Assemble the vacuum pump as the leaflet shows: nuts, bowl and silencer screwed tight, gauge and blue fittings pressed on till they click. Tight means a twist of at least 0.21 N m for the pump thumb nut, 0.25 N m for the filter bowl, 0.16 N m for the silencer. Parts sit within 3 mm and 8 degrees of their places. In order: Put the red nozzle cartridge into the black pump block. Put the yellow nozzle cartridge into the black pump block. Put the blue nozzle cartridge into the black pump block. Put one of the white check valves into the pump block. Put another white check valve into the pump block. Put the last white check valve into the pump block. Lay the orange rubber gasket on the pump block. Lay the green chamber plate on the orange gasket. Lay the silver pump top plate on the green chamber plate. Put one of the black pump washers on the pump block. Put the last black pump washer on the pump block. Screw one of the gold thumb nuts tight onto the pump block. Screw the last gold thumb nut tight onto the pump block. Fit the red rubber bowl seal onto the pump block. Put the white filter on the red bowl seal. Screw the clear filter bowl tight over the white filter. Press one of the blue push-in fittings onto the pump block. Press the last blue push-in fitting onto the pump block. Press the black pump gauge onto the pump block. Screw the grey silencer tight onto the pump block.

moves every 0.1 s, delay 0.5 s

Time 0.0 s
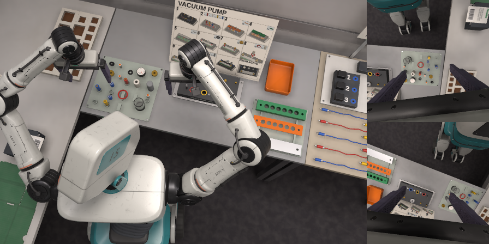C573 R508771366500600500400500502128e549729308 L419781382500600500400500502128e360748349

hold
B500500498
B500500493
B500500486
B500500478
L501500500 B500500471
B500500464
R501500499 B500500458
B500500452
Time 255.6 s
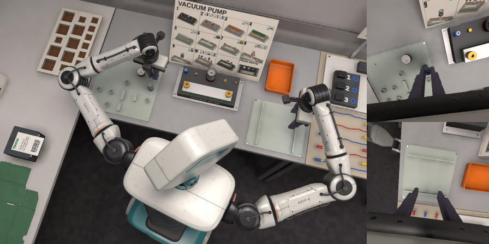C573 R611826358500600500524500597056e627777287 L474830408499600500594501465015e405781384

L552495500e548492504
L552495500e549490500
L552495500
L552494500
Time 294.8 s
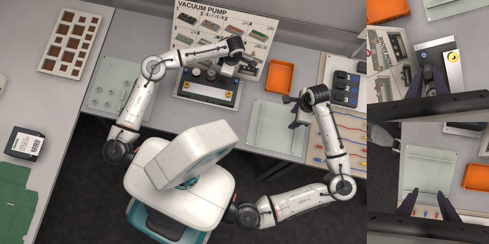C573 R611827358500600500524500597056e627777287 L548838410500600500457500410026e476772388

L500500500500555500500e500501500
L500500500500555500500
L500500500500555501500
L499500500500555500500
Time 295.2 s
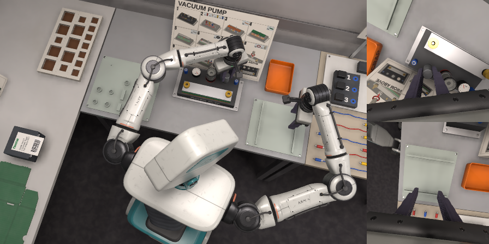C573 R611827358500600500524500597056e627777287 L548838410500600500404500471026e476773388

L499500500500555500500e500502501
L499500500500555501500
L499500500500554500500
L499500500500554500500e499500500
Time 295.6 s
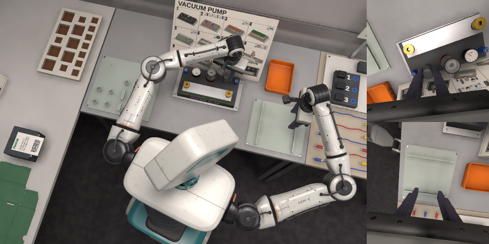C573 R611827358500600500524500597056e627777287 L548838410500600500414500551026e476775388

L499500500500555501500
L499500500500555500500
L499500500500555500500
L499500500501555500500e502500501
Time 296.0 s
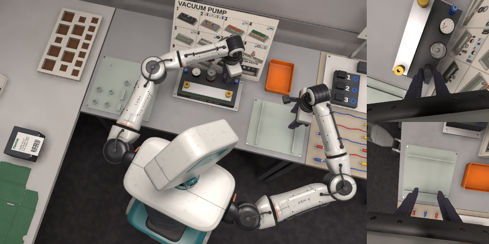C573 R611826358500600500524500597056e627777287 L548838410500600500481500598026e476777389

L499500501500554500500
L499500501500554500500
L500500501501555500500e499500500
L500500501501555500500
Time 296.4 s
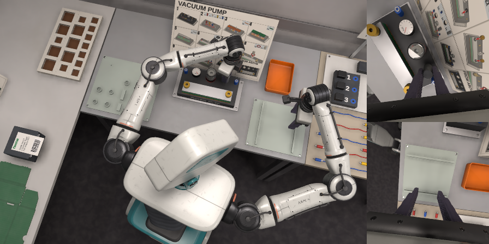C573 R611827358500600500524500597056e627777287 L548838410500600500560500580026e476778389

L500500501500555500500
L500500501500554500500
L500500501500554499500e499500501
L500500501500551499510
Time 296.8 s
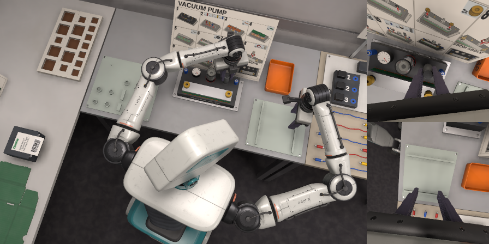C573 R611827358500600500524500597056e627777287 L548838410500600500600500510026e476779389

L500500501500532500509
L500500500500511500500
hold
hold
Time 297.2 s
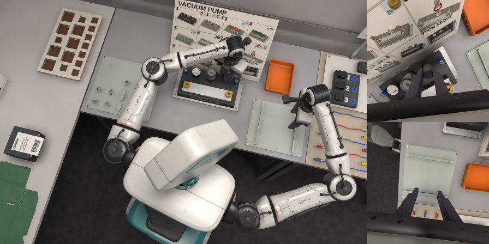C573 R611827358500600500524500597056e627777287 L548838410500600500574500433026e477780389

hold
hold
hold
hold
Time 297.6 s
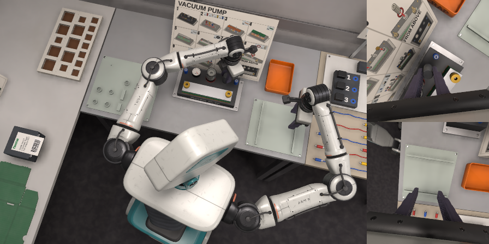C573 R611827358500600500524500597056e627777287 L548839410500600500543500410036e476780389

L500500500500478500500
L500500500500456500500e499496499
L500500500500448500500
L500499500500448500500
L500500500500448500500
L500500500500448500500e500497500
L500500500500448500500
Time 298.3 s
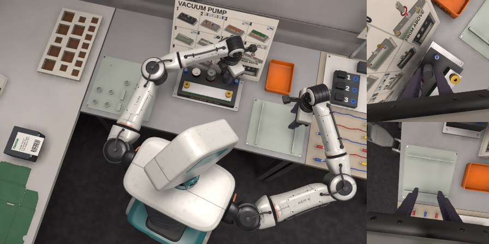C573 R611827358500600500524500597056e627777287 L548838410500600500555500416035e476780389

L500500500501448500500
L500501500500448500500
L500500501500448500500e500495499
L500500500500448500500
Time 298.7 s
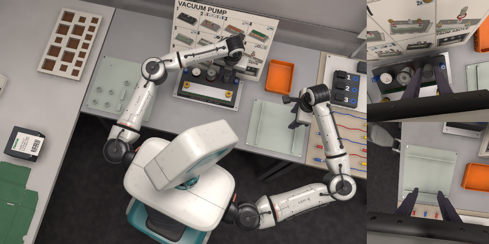C573 R611826358500600500524500597056e627777287 L548838410500600500598500480035e476779389

L500499499500448500500
L500500500500447500500
L500500500499447500500e500496499
L500500500499448500500
